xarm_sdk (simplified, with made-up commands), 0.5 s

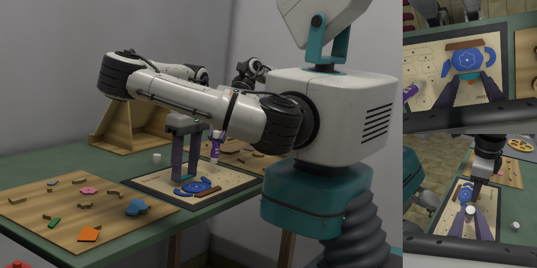R 379 -61 118, -10 72 -68, 99 14 0, 23. L 381 71 35, 0 0 -100, 0 100 0, 57. Camera -374 1050 469, 57 -78 -25, -79 -60 9
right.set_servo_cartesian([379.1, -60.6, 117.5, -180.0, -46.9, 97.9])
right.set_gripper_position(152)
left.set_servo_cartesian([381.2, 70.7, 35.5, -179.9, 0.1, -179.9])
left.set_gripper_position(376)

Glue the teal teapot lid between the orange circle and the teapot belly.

right.set_servo_cartesian([379.2, -60.6, 117.5, -180.0, -46.9, 97.9])
right.set_gripper_position(0)
left.set_servo_cartesian([381.6, 71.2, 18.4, -180.0, 0.0, -180.1])
left.set_gripper_position(337)
